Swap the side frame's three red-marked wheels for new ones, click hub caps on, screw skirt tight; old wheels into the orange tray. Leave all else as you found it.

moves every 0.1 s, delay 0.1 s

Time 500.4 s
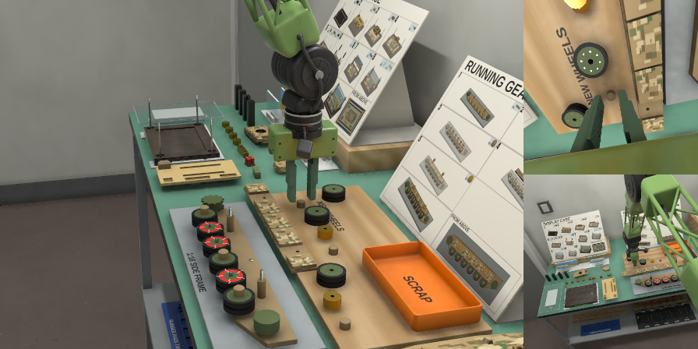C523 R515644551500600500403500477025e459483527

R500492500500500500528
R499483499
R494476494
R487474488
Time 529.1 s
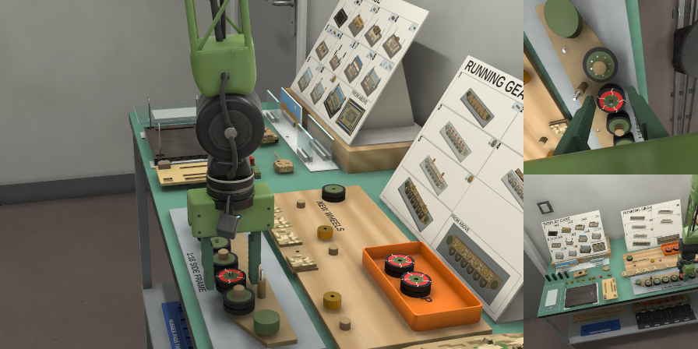C523 R486643478500600500403500477045e464466476

R500500500500500500490
R500500500500500500490
R500500500500500500490
R500497500
R500491500
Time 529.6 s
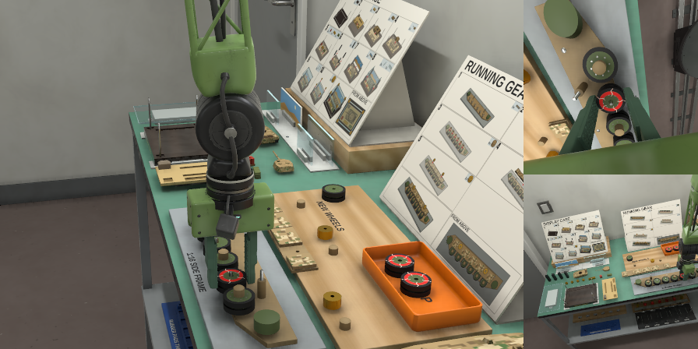C523 R486643478500600500403500477042e464465476

R500487500
R500486500
R501485500
R505482499
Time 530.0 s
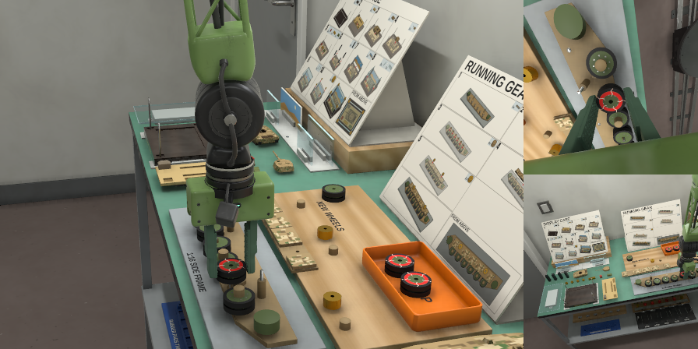C523 R486637478500600500403500477042e462460476

R515483497
R528489495
R540495493
R547498492
